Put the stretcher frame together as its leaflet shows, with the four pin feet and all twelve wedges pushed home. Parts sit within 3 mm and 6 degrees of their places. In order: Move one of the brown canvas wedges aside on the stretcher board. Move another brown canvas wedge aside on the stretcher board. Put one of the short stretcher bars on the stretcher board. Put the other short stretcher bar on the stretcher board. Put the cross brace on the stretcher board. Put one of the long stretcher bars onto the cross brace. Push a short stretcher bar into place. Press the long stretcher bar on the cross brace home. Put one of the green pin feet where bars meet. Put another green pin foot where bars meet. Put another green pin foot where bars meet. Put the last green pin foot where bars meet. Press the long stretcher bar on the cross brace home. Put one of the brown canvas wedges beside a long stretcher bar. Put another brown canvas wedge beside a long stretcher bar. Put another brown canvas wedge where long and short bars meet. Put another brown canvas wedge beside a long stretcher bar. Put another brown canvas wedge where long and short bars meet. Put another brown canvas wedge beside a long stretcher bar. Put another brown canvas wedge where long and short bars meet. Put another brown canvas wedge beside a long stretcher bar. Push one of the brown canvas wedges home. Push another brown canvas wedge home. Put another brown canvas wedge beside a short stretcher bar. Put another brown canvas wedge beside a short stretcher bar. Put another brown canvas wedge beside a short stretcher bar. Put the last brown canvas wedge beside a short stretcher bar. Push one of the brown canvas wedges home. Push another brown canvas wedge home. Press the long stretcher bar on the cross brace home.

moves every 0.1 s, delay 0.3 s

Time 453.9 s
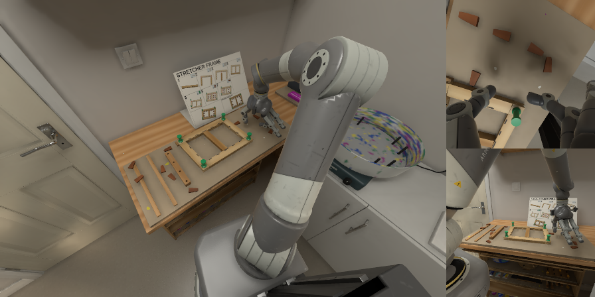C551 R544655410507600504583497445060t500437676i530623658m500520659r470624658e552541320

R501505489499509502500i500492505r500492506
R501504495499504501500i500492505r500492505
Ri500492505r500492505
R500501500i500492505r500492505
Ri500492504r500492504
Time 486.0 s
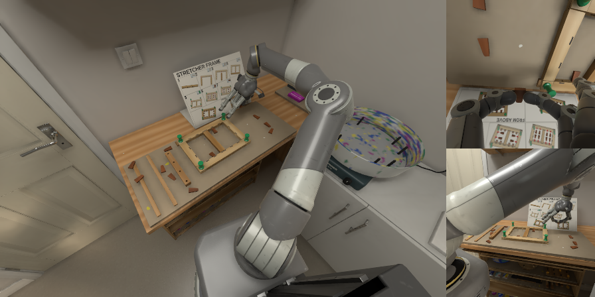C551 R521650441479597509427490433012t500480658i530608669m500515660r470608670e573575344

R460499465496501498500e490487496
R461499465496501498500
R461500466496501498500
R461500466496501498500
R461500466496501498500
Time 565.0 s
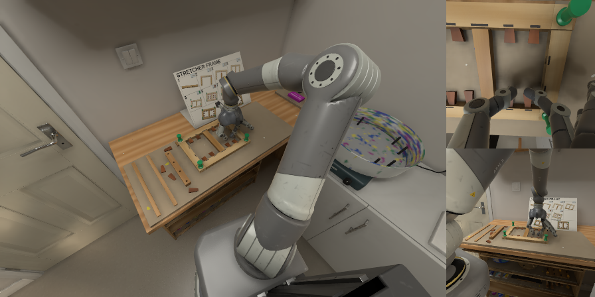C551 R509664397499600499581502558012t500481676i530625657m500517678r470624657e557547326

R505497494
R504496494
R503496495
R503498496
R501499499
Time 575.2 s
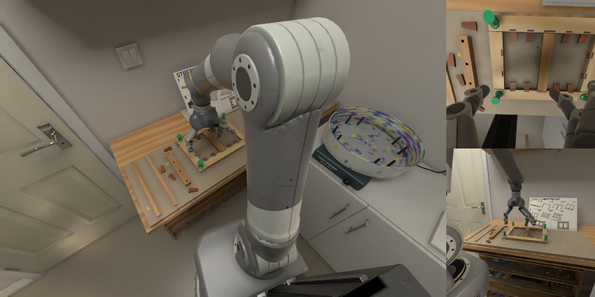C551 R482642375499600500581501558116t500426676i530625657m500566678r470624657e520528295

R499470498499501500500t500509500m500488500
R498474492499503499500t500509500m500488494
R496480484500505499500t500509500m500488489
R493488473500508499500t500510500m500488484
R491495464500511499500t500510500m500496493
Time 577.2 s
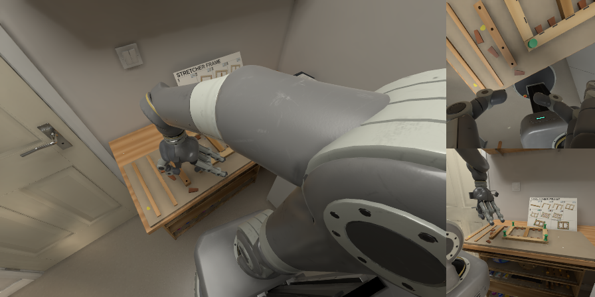C551 R471636327503600500600497510048t500463659i530624657m500534660r470622659e530525262

R500527500r500502498
R500527500
R501528499
R500526500
R500524500
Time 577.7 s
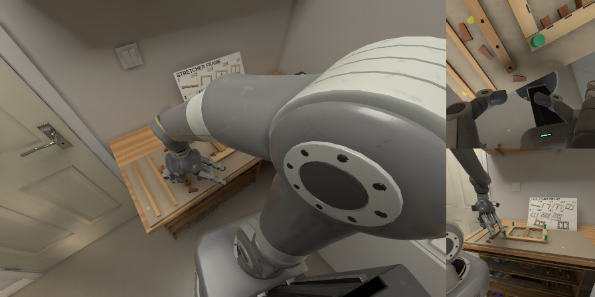C551 R471650328503600499599497510048t500464658i530625657m500535660r470625657e526525269

R500519500
R500514499
R500507499
R501502500
hold
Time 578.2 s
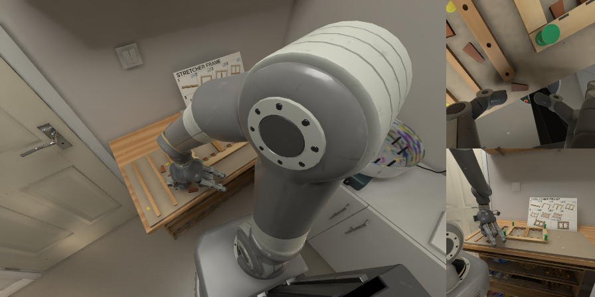C551 R471663327503600500600497510048t500464658i530625657m500535660r470625657e521525278

R500500500
hold
hold
hold
R500503501
R500507501
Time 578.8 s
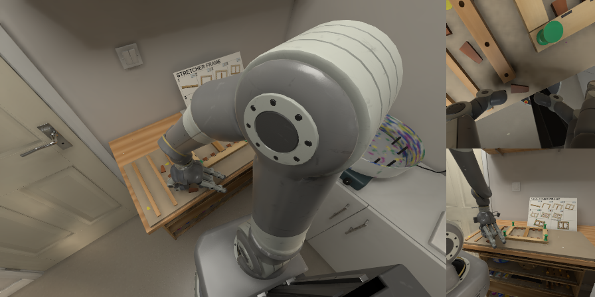C551 R471664327502600500600498510048t500464658i530625657m500535660r470625657e520525279

R500511500500501500500
R500512500
R500509500
R500505500
hold
hold
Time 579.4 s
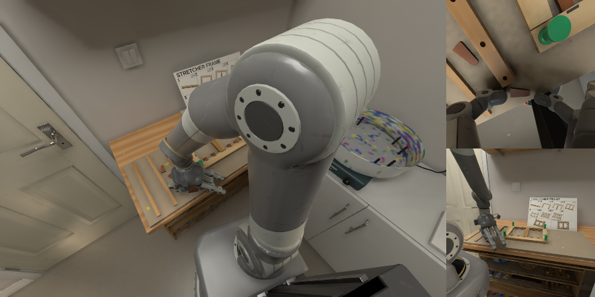C551 R471669328502600500600498509048t500464658i530625657m500535660r470625657e518526284

Rt500503500m500496500
Rt500504500m500495500
Rm500495500
Rt500506500m500495500
Rt500506500m500495500
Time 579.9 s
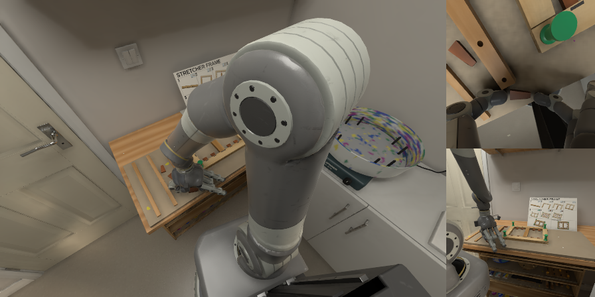C551 R471670327502600500600498509043t500466658i530625657m500532660r470625657e518526284

Rm500495500
Rt500503500m500495500
Rt500499499i500499501m500498499r500499501
Rt500500498i500495504m500497498r500494505
Rt500502499i500494505m500496498r500493506
Ri500493506r500492506
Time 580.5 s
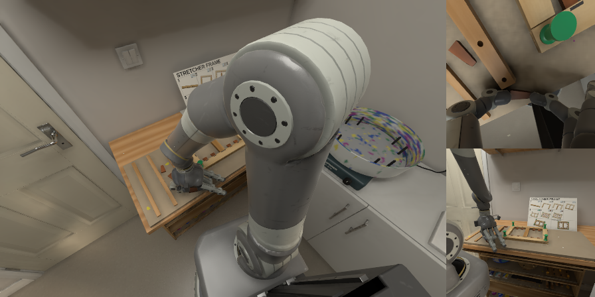C551 R471670328502600500600498509032t500471658i530625657m500527660r470625657e518526284

Ri500492506r500492506
Rt500502500r500493505
Rr500493504
R502498500500499500500i500496503r500495503
R504494499500498500500
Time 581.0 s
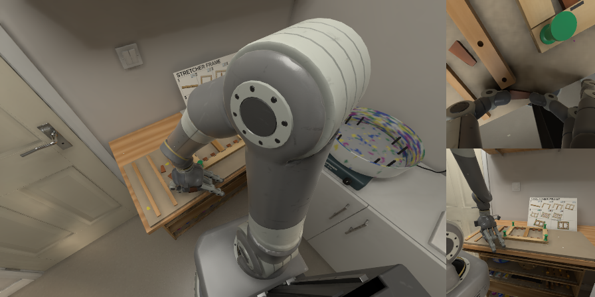C551 R471670328502600500600498509032t500471658i530617664m500526660r470615665e518526284

R510485498500496500500
R516476498500494500500
R520470498500493500500
R523469498500491500500
R526473503500488500500
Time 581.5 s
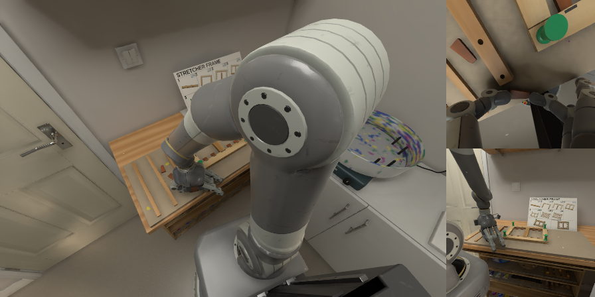C551 R474665327502600500599498513032t500471658i530610668m500526660r470608669e523525276

R528479510499486499500
R531488520499482499500
R534496527500478499500
R536499530500476499500
R537500532500475499500
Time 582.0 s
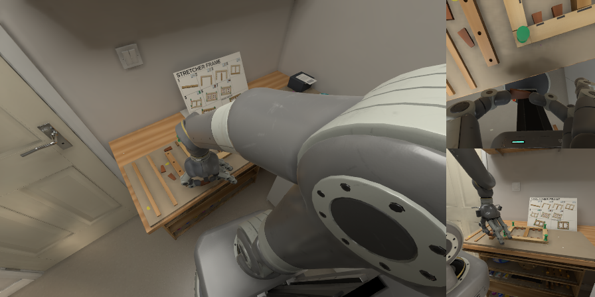C551 R488651330501600501594499535032t500471658i530610669m500526660r470608669e531525261

R537500532500475499500
R537500531501476499500
R537500532501476499500
R537500532501475499500
R537500532501475499500
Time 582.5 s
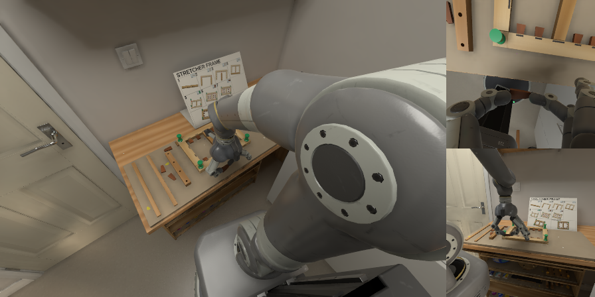C551 R508650346501600501568499573032t500471658i530610669m500526660r470608669e530525268

R536500531501476499500
R536500531501476499500
R535501532500476499500
R531505530500478499500
R525510529501481499500
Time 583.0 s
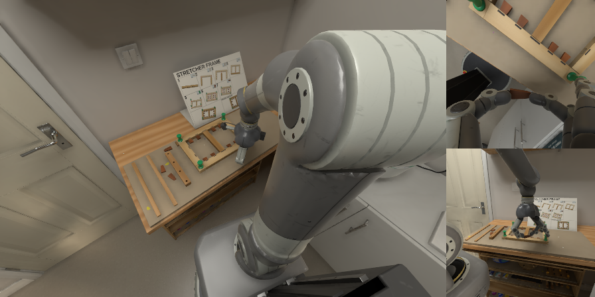C551 R528650364500600502527498596032t500471658i530610669m500526660r470608669e528525283

R516517527501485499500
R507523525501489500500
R502526523501491500500
R502525521501493500500
R501520516501495500500
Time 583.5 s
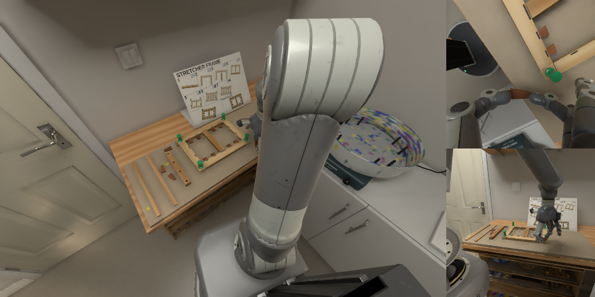C551 R541655378500600502493498600032t500471658i530610669m500526660r470608669e527529298

R500514512501497500500
R500508506501498500500
hold
hold
hold
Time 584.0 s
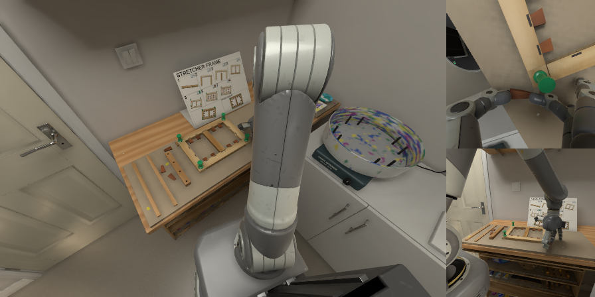C551 R542667388499600502481498598032t500471658i530610669m500526660r470608669e526534313

hold
R499502500
R499504500
R500505500
R500505500
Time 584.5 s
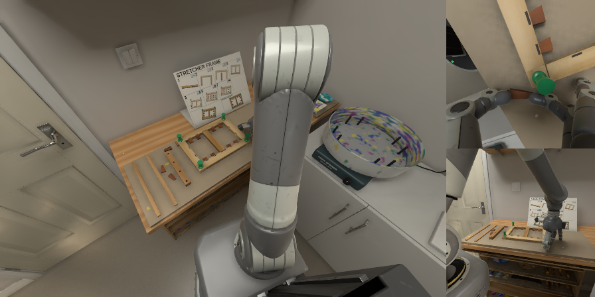C551 R542668389499600502480498598032t500471658i530610669m500526660r470608669e526535314

R500503500
R500502500
hold
hold
Rm500497499
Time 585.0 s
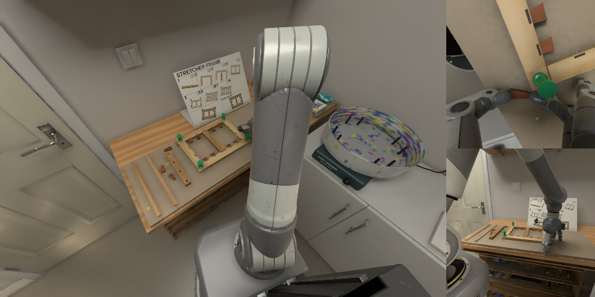C551 R542669389499600503480497598032t500471658i530610668m500526660r470608669e526535315

Rt500501500m500499500
Rt500499500m500501500
Rt500497500m500502500
Rt500496500m500504500
Rt500495500m500505500
Rt500494500i500505496m500507500r500508495
Ri500511491r500511492
Ri500513490r500516488
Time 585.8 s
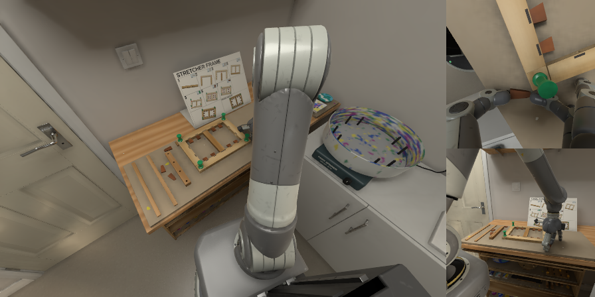C551 R542669389499600504480496598036t500469658i530610668m500528660r470608669e526535315

Rt500499500i500510492r500509492
R500499500r500505496
R500497500500499499500
R500492500500498499500
R500482499500495499500i500502498
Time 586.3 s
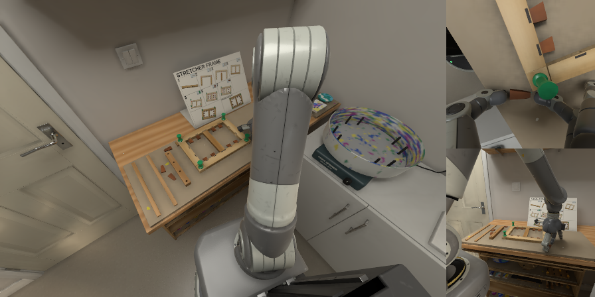C551 R542670389499600503480497598048t500463658i530624657m500534660r470624658e526535315

R500473499501490499500
R500471499502482498500
R500474498503476496500t500504500i500502498m500496500
R500484498504468496500t500511500m500488500
R500493497505461496500t500511500
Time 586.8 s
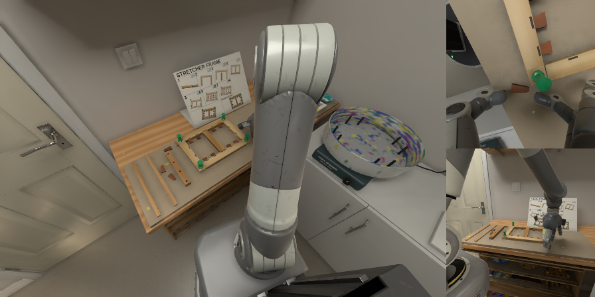C551 R542661389501600504468496595048t500463658i530623659m500534660r470625657e527532307

R500499496505459496500t500506500m500495500
R500501497506460497500t500503500m500497500
R501504497506463499500
R502506498506466500500t500499500m500499500
R501509498506468500500t500500499i500501499m500496499r500498501
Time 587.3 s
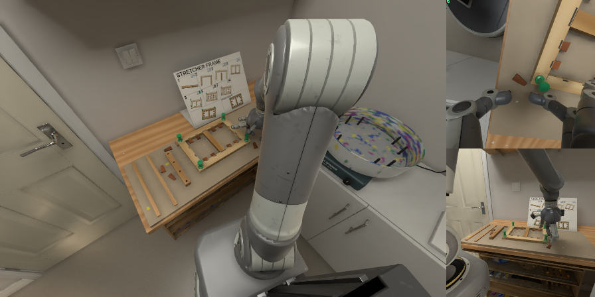C551 R541655388502599515415494553028t500473658i530622659m500524660r470625657e529528298

R501513498505470501500t500501500i500503498m500499500r500500499
R501515498505472501500t500501499i500502498m500498499r500499500
R501513499504478501500t500502500i500503498m500502500r500502499
R501510499502485501500
R501506499501493501500
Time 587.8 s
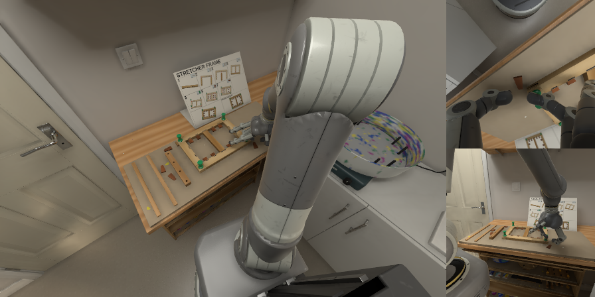C551 R542660387490597523401491492024t500474658i530623659m500521660r470623658e534529298

R500503500
hold
R500500500500500500500
hold
hold
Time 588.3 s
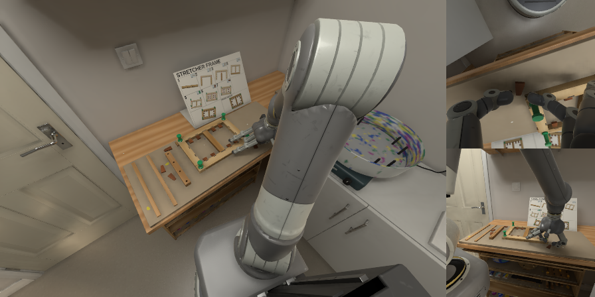C551 R542664386484596523404491473025t500475658i530624657m500523660r470624657e536530300

hold
R499503500500501500500
R499506501500502500500
R499510501500503500500
R500513501
R500510501
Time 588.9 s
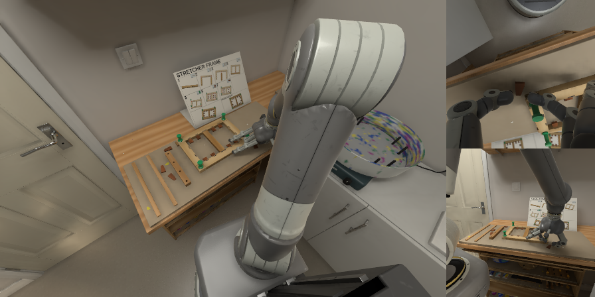C551 R542665387484596523404490474025t500475658i530624658m500523660r470624658e536530301

R500505500
hold
hold
hold
R500500500500501500500t500505500m500496500
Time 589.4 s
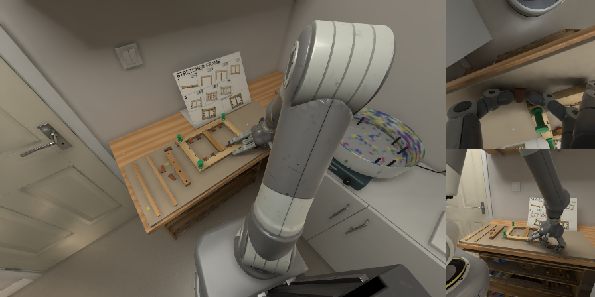C551 R542669387485596524403490476025t500475658i530624658m500523660r470624658e537531304

hold
Rm500496500
Rt500503500m500496500
Rt500503500m500496500
Rt500503500m500496501
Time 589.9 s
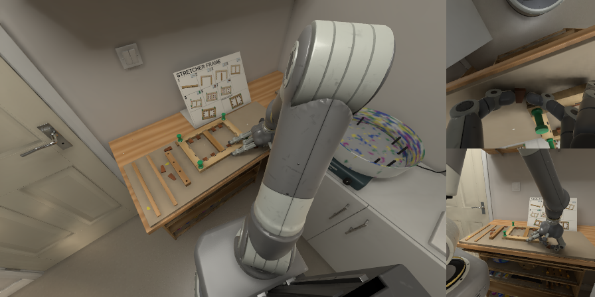C551 R542669387485596524403491477017t500479658i530624658m500519660r470624658e537531304

Rt500504500m500496501
Rt500500499i500499500m500498499r500499500
Rt500500498i500496503m500497497r500496503
Rt500503498i500495504m500494496r500495504
Ri500498502m500495498r500497502
Ri500500499
